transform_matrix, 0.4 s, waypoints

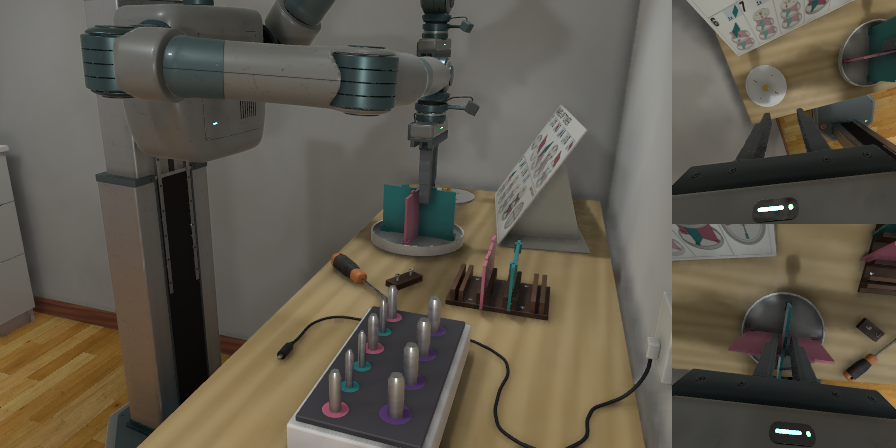R 486 205 110, 0 0 -100, 6 -100 0, 22. L 382 520 270, 0 0 -100, 0 -100 0, 48. Base. Camera 877 -943 456, -45 83 -32, 88 47 -1
right matrix: 0.998 0.063 -0.004 0.486 0.063 -0.998 -0.001 0.205 -0.004 0.001 -1.000 0.110; gripper: 0.022
left matrix: 1.000 -0.001 -0.001 0.382 -0.001 -1.000 -0.003 0.520 -0.001 0.003 -1.000 0.270; gripper: 0.048
base: 0.000 0.000 0.000

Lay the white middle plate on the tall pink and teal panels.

right matrix: 0.998 0.056 -0.003 0.486 0.056 -0.998 0.000 0.205 -0.003 0.000 -1.000 0.124
left matrix: 1.000 0.000 -0.001 0.382 0.000 -1.000 -0.001 0.520 -0.001 0.001 -1.000 0.269
